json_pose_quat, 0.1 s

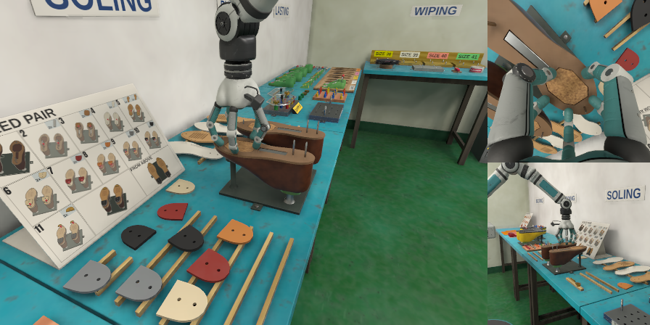R 604 -205 952, 0 -1 -100, 99 -13 0, 75, tips 0 -45 147, 44 -14 147, 27 37 147, -27 36 147, -43 -14 147. Base. Camera 356 332 1209, 36 -80 -48, -92 -40 -1
{"arm": {"position": [0.604, -0.205, 0.952], "rotation": [0.002, 0.751, 0.661, -0.002], "gripper": 0.075, "thumb": [0.000, -0.045, 0.147], "index": [0.044, -0.014, 0.147], "middle": [0.027, 0.037, 0.147], "ring": [-0.027, 0.036, 0.147], "little": [-0.043, -0.014, 0.147]}, "base": [0.000, 0.000, 0.000]}

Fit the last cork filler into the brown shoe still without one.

{"arm": {"position": [0.604, -0.206, 0.956], "rotation": [0.003, 0.751, 0.660, -0.003], "index": [0.045, -0.015, 0.147], "ring": [-0.027, 0.037, 0.147]}}
